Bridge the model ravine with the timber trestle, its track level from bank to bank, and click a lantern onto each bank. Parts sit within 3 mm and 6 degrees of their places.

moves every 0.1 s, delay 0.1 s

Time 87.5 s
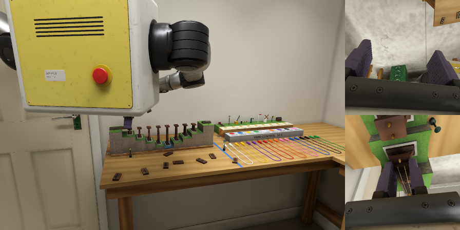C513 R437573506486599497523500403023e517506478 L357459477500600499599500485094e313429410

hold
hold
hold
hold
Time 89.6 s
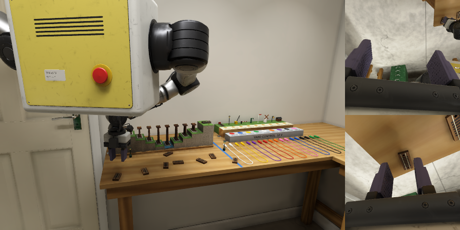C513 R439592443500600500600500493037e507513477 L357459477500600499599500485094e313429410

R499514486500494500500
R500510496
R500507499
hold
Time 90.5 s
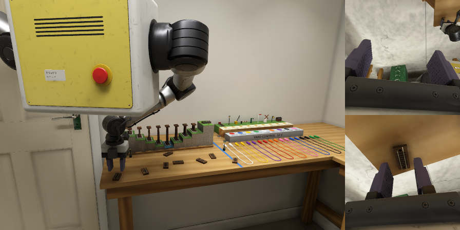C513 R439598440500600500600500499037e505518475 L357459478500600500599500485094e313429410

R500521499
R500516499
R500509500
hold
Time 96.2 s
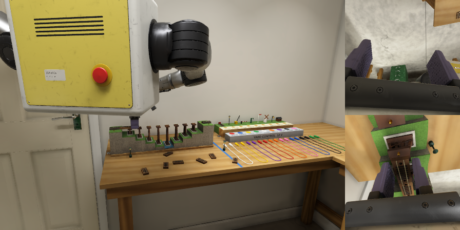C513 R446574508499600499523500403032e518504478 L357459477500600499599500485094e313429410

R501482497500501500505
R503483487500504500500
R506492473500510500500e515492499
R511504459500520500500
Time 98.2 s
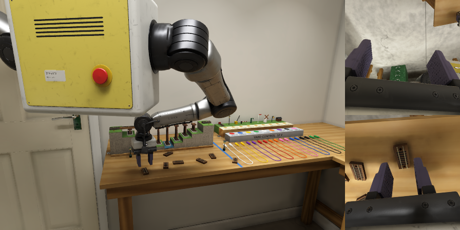C513 R466597451500600500406500465037e545532457 L357459477500600500599500485094e313429410

hold
R500510501
R499520500e496506497
R499521499e495507497
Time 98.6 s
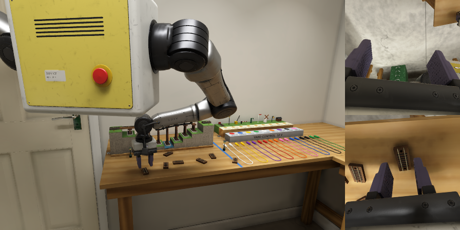C513 R466601451500600500406500465037e545534456 L357459477500600499599500485094e313429410

R499516500
R500509500
R500503500
hold
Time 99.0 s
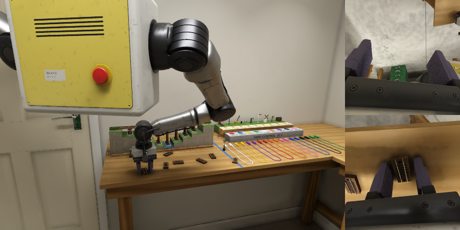C513 R466606451500600500406500465037e544536456 L357459477500600499599500485094e313429410

R500500500500501500463
hold
R500500500500500500500
hold
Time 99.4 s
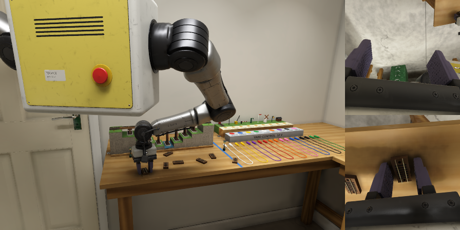C513 R466606451500600500406500465033e544536455 L357459477500600499599500485094e313429410

hold
hold
hold
hold
R500490502500499500500
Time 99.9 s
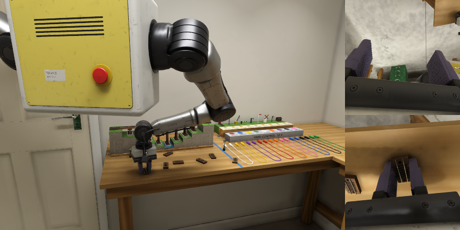C513 R466606451500600500406500465023e544536455 L357459477500600499599500485094e313429410

R500480505500497500500
R499470519500489500500
R497466533500480500500
R496464544500471500500
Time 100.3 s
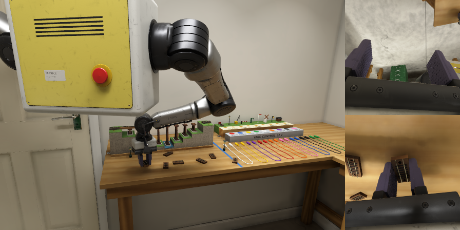C513 R465594458500600500413500450023e544527461 L357459477500600499599500485094e313429410

R496466546500466500500e493454526
R496468545500464500500
R496470543500464500500
R497471541500464500500
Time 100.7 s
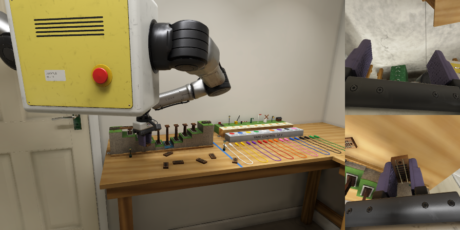C513 R463582475500600500443500418023e541513469 L357459478500600500599500485094e313429410

R496471543500464501500
R495473547500464501500
R494477549500465500500
R492484546501471500500
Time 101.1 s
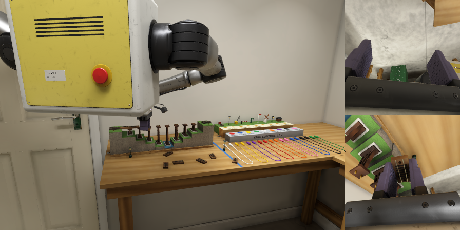C513 R461569497499600499499499400023e536498475 L357459477500600499599500485094e313429410

R492493541501478500500
R494502529500486500500
R496506517500492500500
R499508507
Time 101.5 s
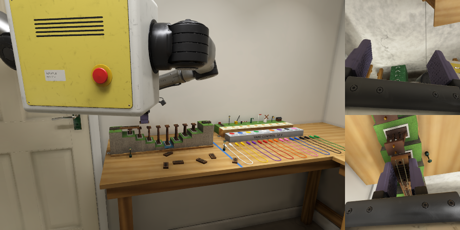C513 R458568510499600499521499402023e530497477 L357459478500600500599500485094e313429410

R500507502
hold
hold
hold
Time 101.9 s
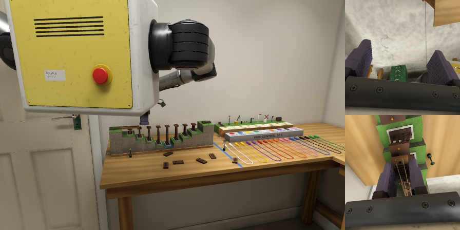C513 R458570511499600500523500403023e528498477 L357459477500600499599500485094e313429410

R500502500
R500503499
R500504499
R500504500
R499504500
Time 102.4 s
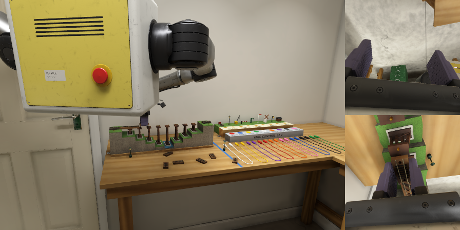C513 R458571511499600500523500403023e528499477 L357459477500600499599500485094e313429410

R499503499
R499504499
R500504500
R500504500
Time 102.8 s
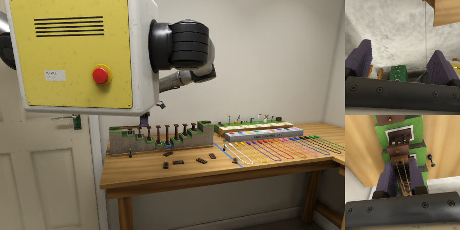C513 R458573510499600500523500403023e528500477 L357459477500600499599500485094e313429410

R500503500
R500502500
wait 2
R500501500500499500510
R500501500500499500509
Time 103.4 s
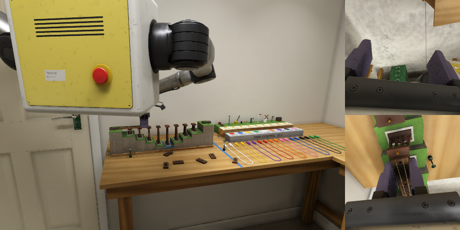C513 R458574510500600500523500403023e527501477 L357459477500600499599500485094e313429410

hold
hold
hold
hold
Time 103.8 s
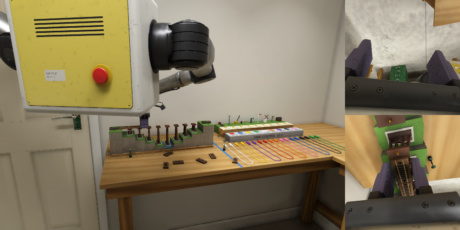C513 R458574510500600500523500403032e527501477 L357459477500600499599500485094e313429410

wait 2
R500491500
R501483498
R503483488500497500500
R506491475500491500500
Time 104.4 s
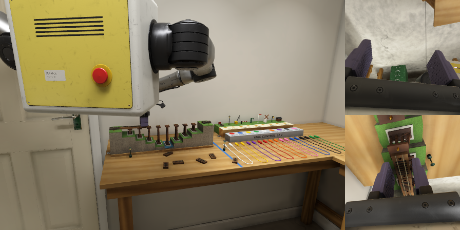C513 R458570510500600500524500403032e528499477 L357459477500600500599500485094e313429410

R513502462500481500500
R519511455500471500500e527497491
R524518456500466500500e526500490
R525522462500464500500e525503489
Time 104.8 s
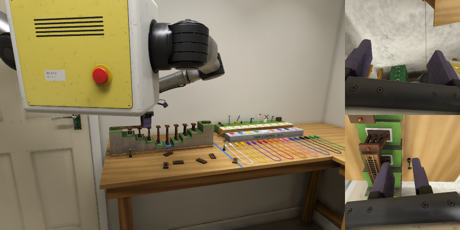C513 R464571493499600500554501416032e540496474 L357459477500600499599500485094e313429410

R526524466499463500500e522505489
R526525467499463499500
R527526466500463499500
R527527466500464500500
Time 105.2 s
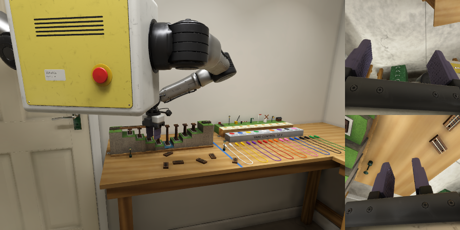C513 R476582479500600500590500456032e549499469 L357459477500600500599500485094e313429410

R527527468500469500500
R524524472500475500500e517511487
R516520480500484500500e514518486
R508516489500492500500e508517490
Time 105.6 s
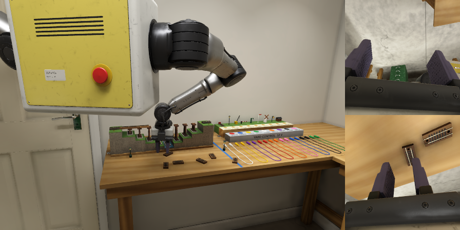C513 R486592466500600500600500498032e557504463 L357459477500600500599500485094e313429410

R503511496500497500500e502509496
R501507500e499505499
R500504500
hold
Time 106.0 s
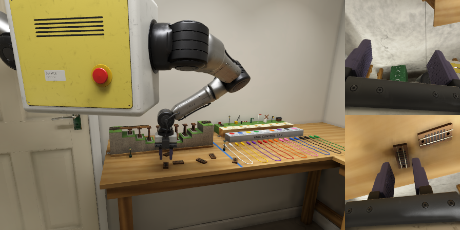C513 R488597464500600500600500502032e557507462 L357459477500600500599500485094e313429410

hold
hold
R500510501
R500519501
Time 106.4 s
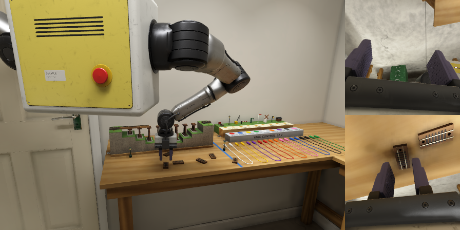C513 R488598464500600500600500502032e557508462 L357459477500600500599500485094e313429410

R500521500
R500516500
R501509500
hold
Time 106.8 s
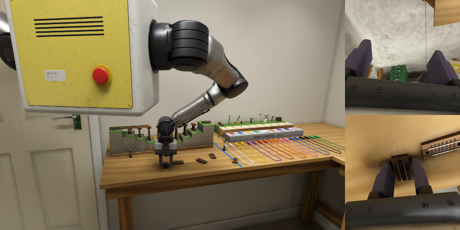C513 R488606464500600500600500502032e555513461 L357459477500600499599500485094e313429410

R500500500
R499500500500500500468
hold
R500500500
hold
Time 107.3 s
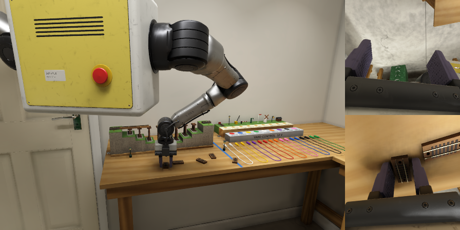C513 R488606464500600500600500502031e555513461 L357459477500600499599500485094e313429410

hold
hold
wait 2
R500491501
R499481504500502500500
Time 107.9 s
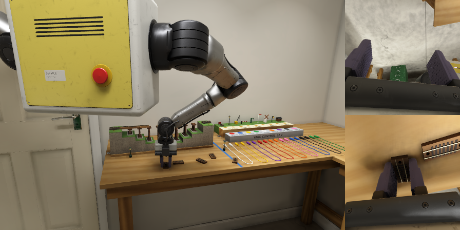C513 R488606464500600500600500502023e555513461 L357459477500600499599500485094e313429410

R495471515500511500500
R490465526499520500500
R486463534499528500500
R485464537500532500500
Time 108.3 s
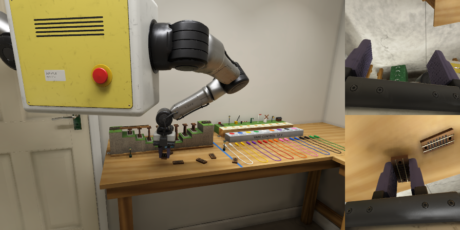C513 R485592472500600500598500482023e555505464 L357459477500600499599500485094e313429410

R485467535500534500500e490486510
R486469535500534500500
R487470534500534500500
R487471535500534500500
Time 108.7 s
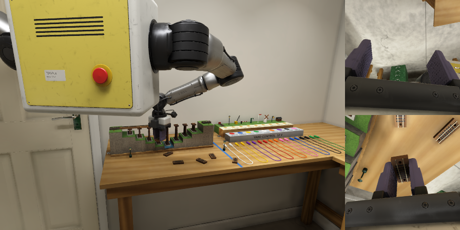C513 R478578487500600500577500436023e551500468 L357459477500600500599500485094e313429410

R486474539500534500500
R486478543501533500500
R488486541501526500500
R491495535500519500500
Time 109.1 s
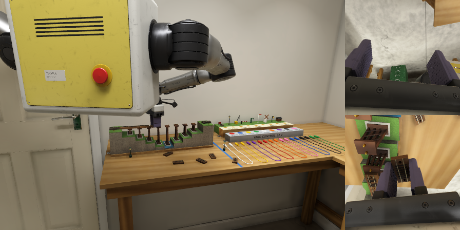C513 R472568504500600500538500407023e543498472 L357459477500600500599500485094e313429410

R494503525500512500500
R496506515501506500500
R499507506
R500506502
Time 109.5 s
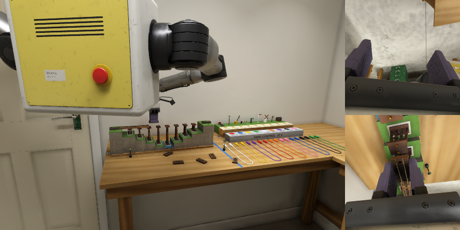C513 R470569513500600500523500403023e538499474 L357459477500600499599500485094e313429410

R500504500500500500500
hold
hold
hold
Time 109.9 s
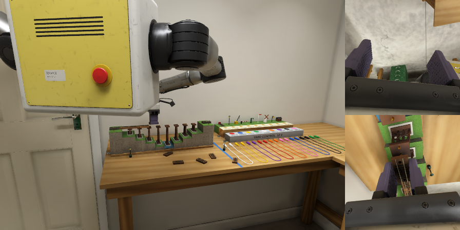C513 R470570514500600500523500403023e538500474 L357459477500600499599500485094e313429410

R500501500
R500503500
R500504499
R499504499
R499503500
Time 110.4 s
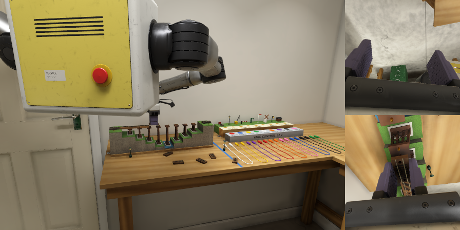C513 R470571513500600500523500403023e538501474 L357459477500600499599500485094e313429410

R499503500
R500504500
R500504500
R500504500
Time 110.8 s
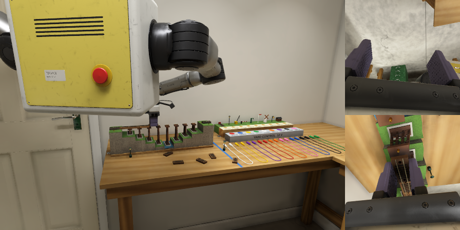C513 R470573513500600500523500403023e537502474 L357459477500600499599500485094e313429410

R500503500
R500502500
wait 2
R500501500500500500510
R500501500500500500509
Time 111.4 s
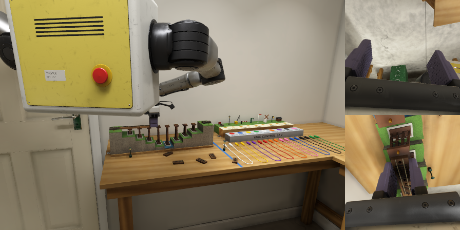C513 R470574513500600500523500403023e537502474 L357459477500600499599500485094e313429410

hold
hold
hold
hold
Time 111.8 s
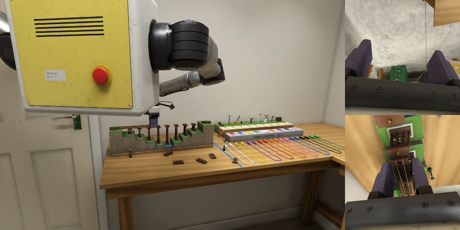C513 R470574513500600500523500403032e537502474 L357459477500600499599500485094e313429410

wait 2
R500491500
R500482500
R503479498
R506483494500498500500
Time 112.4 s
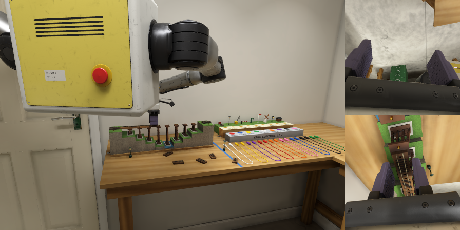C513 R470568513500600500523500403032e539499474 L357459478500600500599500485094e313429410

R513494486500491500500
R521504479500483500500
R525512475499474500500e527498487
R525515474499469500500e525498487
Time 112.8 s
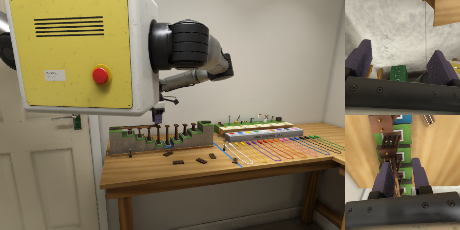C513 R478568505500600500545500411032e548497470 L357459477500600499599500485094e313429410

R525520474500469499500
R525526474500474499500
R518532481500485500500
R510536490
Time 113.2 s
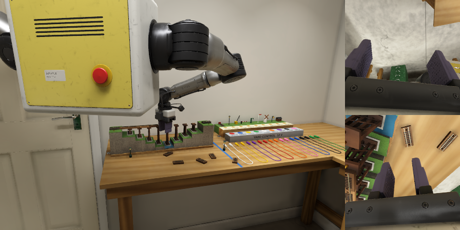C513 R488579495500600500574500433032e556500464 L357459477500600499599500485094e313429410

R503538497500499500500
R501536499
R500527500
R500518500
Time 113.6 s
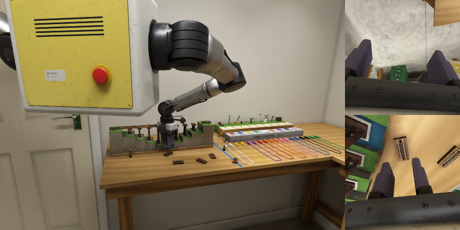C513 R489594494500600500575500434032e554509463 L357459477500600499599500485094e313429410

R500510501
R500506500
R500503500
hold
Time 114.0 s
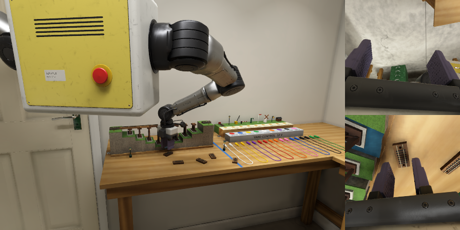C513 R489597494500600500575500433032e553511463 L357459477500600499599500485094e313429410

hold
hold
R500510500
R500519500
R500521499
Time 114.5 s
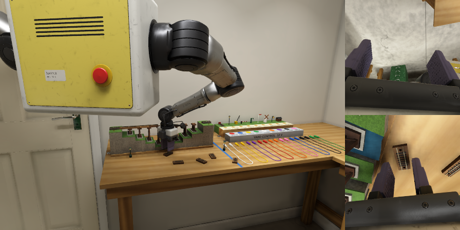C513 R489600494500600500575500433032e553512463 L357459478500600500599500485094e313429410

R500517500500501500500
R500509500
R500503500
hold
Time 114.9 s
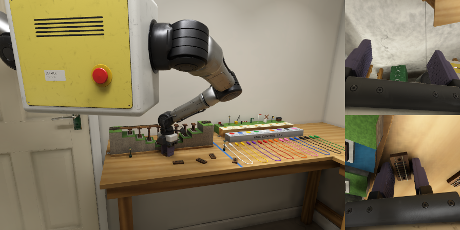C513 R489606494500600500574500433032e551516463 L357459477500600499599500485094e313429410

R500500500500500500468
hold
hold
hold
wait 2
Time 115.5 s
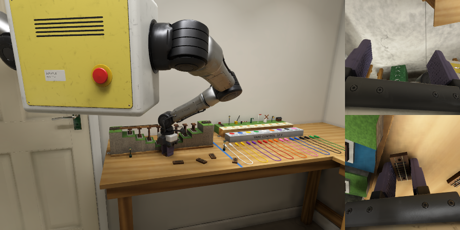C513 R489606494500600500574500433024e551516463 L357459477500600499599500485094e313429410

hold
hold
R500490500
R500477500
R501460501
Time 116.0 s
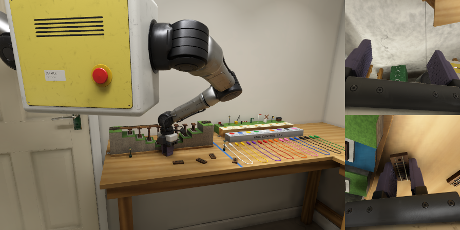C513 R489604494500600500574500433023e551516463 L357459477500600499599500485094e313429410

R500448501500503500500e513467503
R499443503499512500500
R497447509499520500500
R493458522499527500500
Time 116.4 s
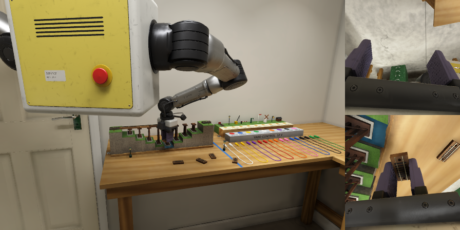C513 R489584495500600500569500427023e556504464 L357459477500600500599500485094e313429410

R488468535500530500500
R485478541500527500500
R487486539500521500500
R491495528500513500500
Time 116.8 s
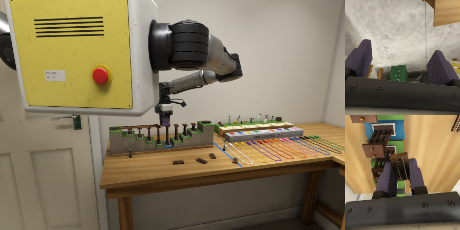C513 R483569510500600499531499405023e549498470 L357459477500600500599500485094e313429410

R495502517501506500500
R498506507
R499506502
hold
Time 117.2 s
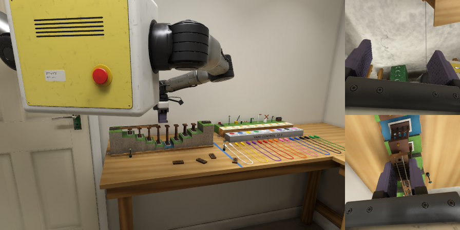C513 R481569516500600500523500403023e545499471 L357459477500600499599500485094e313429410

hold
hold
R500502500
R500503500
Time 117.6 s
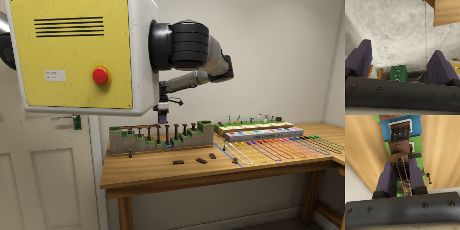C513 R481570516500600500523500403023e545499471 L357459477500600499599500485094e313429410

R500504499
R500504500
R499504500
R499504500
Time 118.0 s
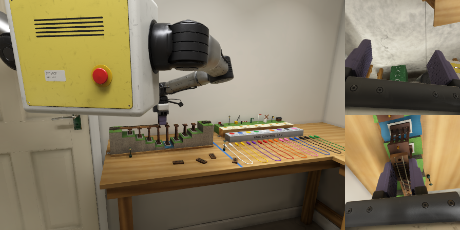C513 R481572516500600500523500403023e545501471 L357459477500600499599500485094e313429410

R500504500
R500504500
R500503500
R500503500
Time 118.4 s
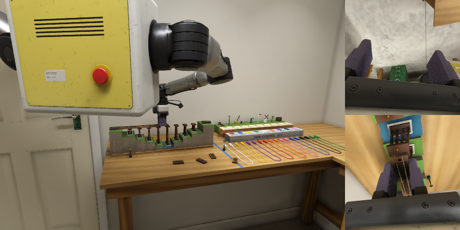C513 R481573516500600500523500403023e544501471 L357459477500600499599500485094e313429410

hold
hold
R500501500500500500510
R500501500500500500509
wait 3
